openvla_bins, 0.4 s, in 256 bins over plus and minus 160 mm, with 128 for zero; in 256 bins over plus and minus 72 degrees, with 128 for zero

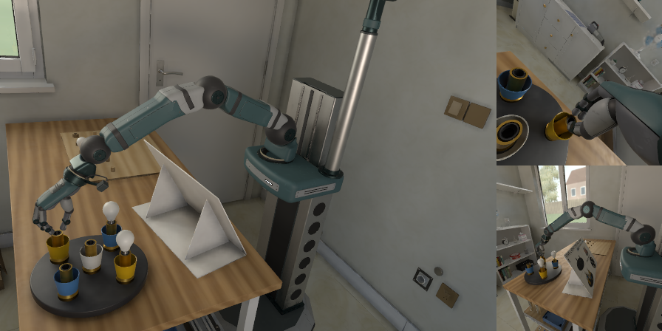R -513 165 993, -14 88 44, -81 15 -56, 14, tips 15 32 124, 21 60 125, 4 62 125. Base. Camera 796, 14 -88 -44

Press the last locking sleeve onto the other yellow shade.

127 135 131 128 128 128 4 128 131 128 128 127 128 128 126 128 128 128 128
